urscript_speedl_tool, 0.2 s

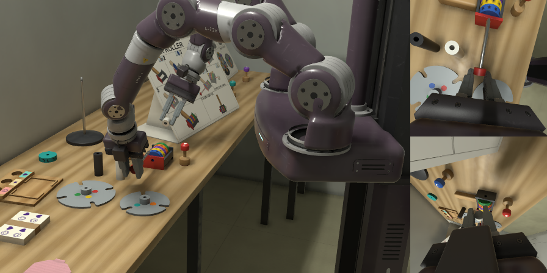R -95 534 1507, -40 84 -37, 91 39 -12, 21. L -168 591 1269, 11 93 36, 96 -1 -27, 25. Base. Camera 643, 1 36 93, 100 -2 0

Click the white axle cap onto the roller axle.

speedl(in_tool([0.075, 0.062, 0.110, 0.11, -0.54, 0.34]), a=5) # right
rq_move(254) # right
speedl(in_tool([0.000, 0.000, 0.000, 0.00, 0.00, 0.00]), a=5) # left
rq_move(255) # left
set_base([0.000, 0.000, 0.00])
